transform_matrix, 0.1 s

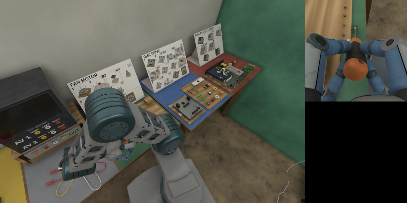R 322 129 927, 24 -73 -64, -81 21 -54, 28, tips 0 -24 156, 22 0 156, 0 23 157, -22 0 157. Base. Camera 13 135 1562, 62 -24 -75, -37 -93 0
matrix: -0.527 -0.814 0.244 0.322 -0.655 0.206 -0.727 0.129 0.542 -0.543 -0.642 0.927; gripper: 0.028; thumb: 0.000 -0.024 0.156; index: 0.022 0.000 0.156; middle: 0.000 0.023 0.157; ring: -0.022 0.000 0.157
base: 0.000 0.000 0.000

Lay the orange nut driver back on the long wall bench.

matrix: -0.526 -0.815 0.244 0.321 -0.656 0.207 -0.726 0.131 0.541 -0.542 -0.643 0.925; gripper: 0.013; thumb: 0.000 -0.014 0.152; index: 0.016 -0.001 0.153; middle: -0.003 0.010 0.151; ring: -0.013 -0.001 0.153
